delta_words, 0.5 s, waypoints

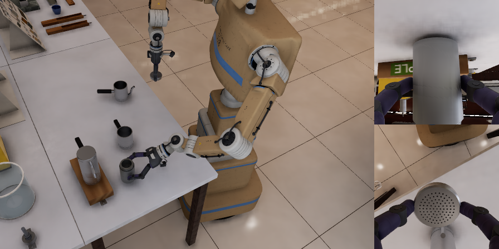R -76 1059 1281, 0 100 0, 1 0 -100, 53, tips 0 -35 146, 0 35 146. L -155 1149 771, -84 47 -28, 32 0 -95, 52, tips 0 35 146, 0 -34 146. Base. Camera 1965, 5 74 67, 100 -7 0

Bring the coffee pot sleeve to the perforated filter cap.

R right 0 close 15t500518496i500472492 L right 30 up 80 away 8 tipaway 0 close 15t500472492i500542483 B500500500
